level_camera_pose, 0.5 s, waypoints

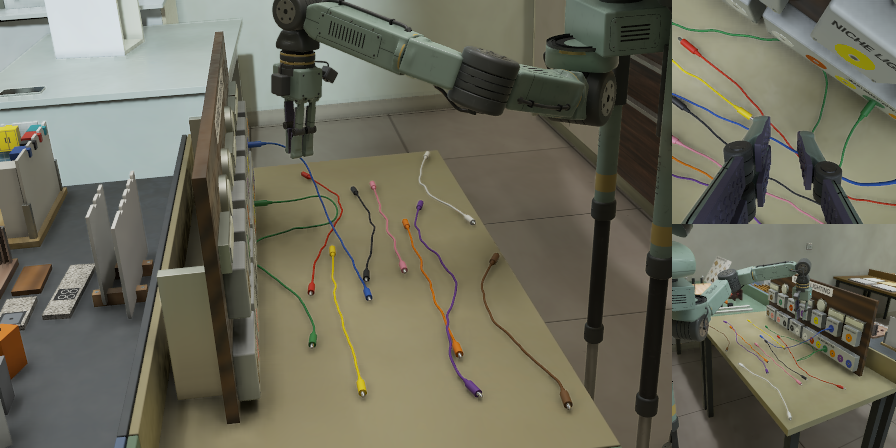R -109 519 1531, -10 99 -7, -62 -1 79, 22. Base. Camera 723, -3 41 91, 100 7 0
R473630633490599493438499579022 B500500500

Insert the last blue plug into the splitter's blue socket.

R488645605496599489405500532022
